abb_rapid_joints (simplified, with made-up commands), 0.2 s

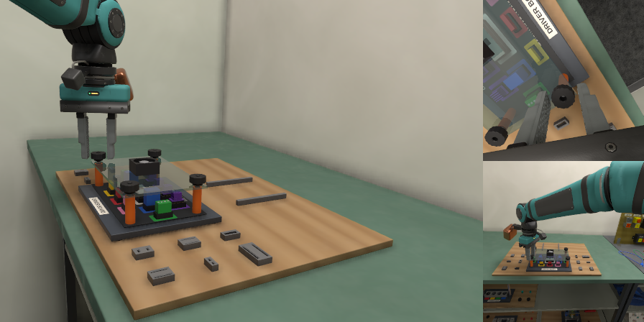R joints -61 -3 110 0 73 -25, 331 485 91, 0 0 -100, -100 7 0, 33. Camera 411 -262 256, 24 94 -23, 97 -23 5
MoveAbsJ [-61.1,-2.8,110.1,-0.3,72.7,-25.0], v10, fine, tool0;
g_MoveTo 33.1;

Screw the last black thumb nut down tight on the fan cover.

MoveAbsJ [-61.0,-2.9,110.2,-0.3,72.6,-61.0], v10, fine, tool0;
